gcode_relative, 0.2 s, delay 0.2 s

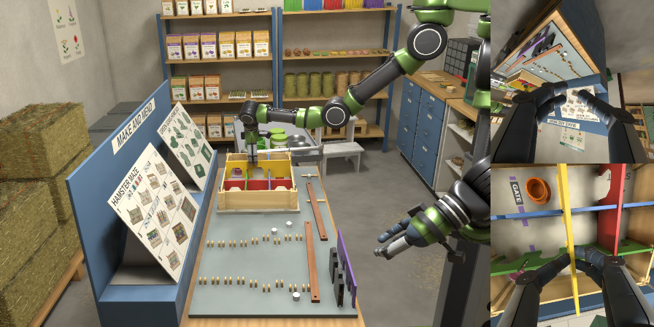R 658 -455 1011, -2 15 -99, 4 99 15, 0, tips 0 -9 144, 12 8 146, -12 7 145. L 407 465 1215, 47 -50 -73, 68 73 -7, 15, tips 0 17 145, 12 -15 146, -12 -15 146. Base. Camera 672 1141 1710, 1 -91 -40, -100 0 -4

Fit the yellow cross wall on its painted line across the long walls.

T1 G91 G1 X0.4 Y-0.1 Z-12.2
T2 G91 G1 X0.0 Y0.0 Z0.0 A0.0 B0.0 C0.0 S15.3
